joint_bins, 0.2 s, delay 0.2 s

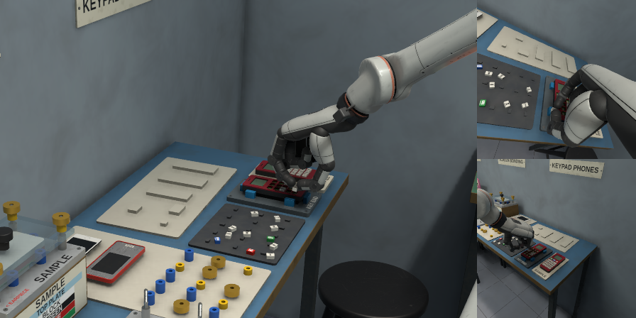R joints 12 -5 133 14 17 -19, 556 -59 50, 5 8 -100, 98 -19 3, 0, tips 25 53 155, 27 79 157, 9 64 91, -15 60 81, -31 59 74. Torso joints 425. Base. Camera 41 1292 705, 40 -83 -38, -89 -45 5

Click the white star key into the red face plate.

138 135 124 166 141 67 0 128 128 128 128 128 128 128 128 128 128 128 128 128 128 128 128 128 128 128
